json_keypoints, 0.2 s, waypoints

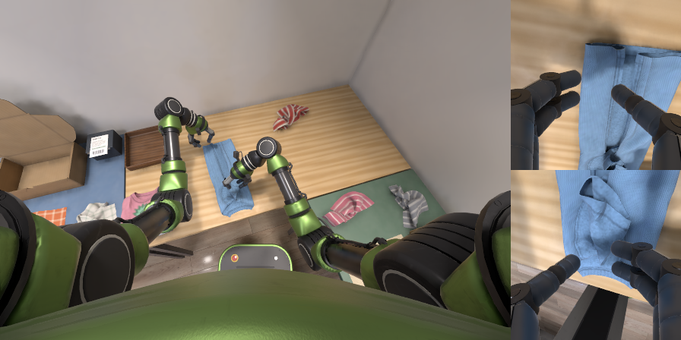R 400 85 94, -12 32 -94, 42 -84 -34, 30, tips 0 -24 145, 12 23 146, -12 23 146. L 620 243 89, 0 0 -100, 34 -94 0, 30, tips 0 24 145, 12 -23 147, -12 -23 146. Base. Head 0 63. Camera 97 1 829, 45 0 -89, 0 -100 0
{"right": {"points": [414.9, 46.3, 206.7, 390.0, 106.2, 102.6, 410.9, 64.0, 85.4], "thumb": [0.0, -24.3, 145.3], "index": [11.5, 23.0, 146.4], "middle": [-11.5, 22.8, 146.4]}, "left": {"points": [619.9, 242.7, 209.4, 628.4, 219.2, 89.4, 611.3, 266.0, 89.4], "thumb": [0.0, 24.1, 145.5], "index": [11.5, -22.7, 146.6], "middle": [-11.5, -22.9, 146.5]}, "base": [0.0, 0.0, 0.000], "head": [0.001, 1.099]}

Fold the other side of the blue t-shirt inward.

{"right": {"points": [415.1, 47.6, 206.0, 392.0, 107.5, 100.8, 412.9, 58.7, 83.2], "thumb": [0.0, -27.3, 145.3], "index": [11.5, 26.0, 146.3], "middle": [-11.5, 25.8, 146.4]}, "left": {"points": [619.9, 242.6, 209.4, 628.1, 218.9, 89.4, 611.6, 266.3, 89.4], "thumb": [0.0, 24.0, 145.7], "index": [11.5, -23.2, 146.9], "middle": [-11.5, -23.4, 146.7]}, "head": [0.008, 1.099]}
